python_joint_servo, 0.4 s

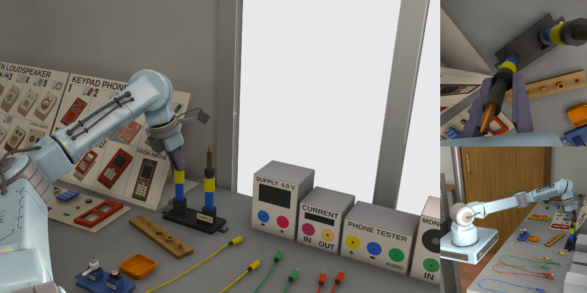R joints -58 92 -115 81 56 116 143, 654 224 146, 31 -14 -94, -40 -92 1, 22. Torso joints 500. Camera -170 -381 568, 80 48 -35, 52 -85 2
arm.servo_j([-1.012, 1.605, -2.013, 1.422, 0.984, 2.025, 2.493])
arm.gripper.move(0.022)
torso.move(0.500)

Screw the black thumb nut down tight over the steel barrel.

arm.servo_j([-0.987, 1.631, -2.072, 1.338, 0.877, 2.108, 2.818])
arm.gripper.move(0.013)
